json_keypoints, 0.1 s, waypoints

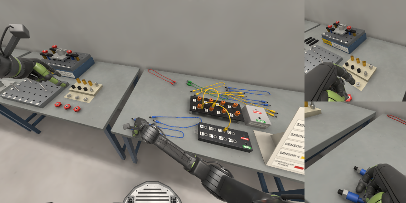R 434 110 -3, 2 47 -88, 100 -4 0, 13, tips 17 27 106, 17 67 108, 7 44 74, -10 40 66, -22 39 60. L 471 364 336, 30 -36 -88, -76 -64 1, 48, tips 15 -4 124, 15 -90 125, 7 -44 75, -10 -40 66, -21 -39 59. Base. Head 0 48. Camera 101 3 619, 67 0 -74, 0 -100 0
{"right": {"points": [432.0, 54.0, 102.8, 417.9, 111.0, -3.2, 451.0, 109.5, -3.2], "thumb": [17.2, 27.1, 106.3], "index": [17.2, 66.9, 107.6], "middle": [6.6, 43.6, 74.1], "ring": [-9.8, 40.1, 65.9], "little": [-21.6, 38.8, 59.8]}, "left": {"points": [435.8, 407.4, 442.2, 445.3, 342.2, 336.3, 497.5, 386.2, 335.9], "thumb": [14.8, -3.6, 123.7], "index": [15.2, -90.1, 124.9], "middle": [6.6, -43.7, 74.6], "ring": [-9.5, -40.3, 66.2], "little": [-21.1, -39.3, 59.5]}, "base": [0.0, 0.0, 0.000], "head": [0.000, 0.839]}

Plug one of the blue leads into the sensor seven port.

{"right": {"points": [430.6, 53.9, 102.4, 417.0, 111.0, -3.6, 451.2, 109.4, -3.4], "thumb": [16.9, 26.9, 106.6], "index": [16.8, 67.0, 107.6], "middle": [6.5, 43.2, 73.4], "little": [-21.4, 39.0, 59.3]}, "left": {"points": [435.6, 406.6, 442.7, 445.2, 341.6, 336.7, 497.4, 385.5, 336.4], "thumb": [15.3, -4.3, 122.8], "middle": [6.6, -43.7, 74.7], "ring": [-9.6, -40.2, 65.5], "little": [-20.6, -39.6, 59.8]}, "base": [0.0, 0.1, 0.000], "head": [-0.014, 0.827]}
